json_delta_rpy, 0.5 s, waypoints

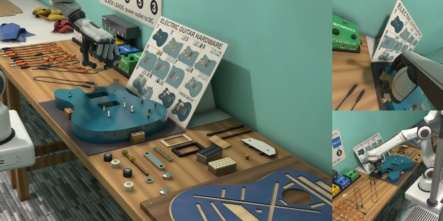R 497 188 888, -9 -15 -98, 77 -63 3, 15, tips 24 41 154, 25 90 156, 9 64 89, -14 60 80, -31 59 73. Base. Camera -66 -1515 1520, 40 82 -41, 90 -43 2

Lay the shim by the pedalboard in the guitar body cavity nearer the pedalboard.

{"arm": {"position": {"x": -45.5, "y": -118.0, "z": -8.0}, "rotation": {"roll": -7.9, "pitch": 6.1, "yaw": -38.7}, "grip": 0.00, "thumb": {"thumb_x": 0.3, "thumb_y": 6.0, "thumb_z": -2.3}, "index": {"index_x": 0.1, "index_y": -5.8, "index_z": -2.2}, "middle": {"middle_x": 0.0, "middle_y": 0.1, "middle_z": 0.0}, "ring": {"ring_x": -0.2, "ring_y": 0.4, "ring_z": -0.4}, "little": {"little_x": 0.6, "little_y": -0.1, "little_z": 0.0}}, "base": {"forward": 0.2, "left": 0.0, "turn_left": 0.0}}
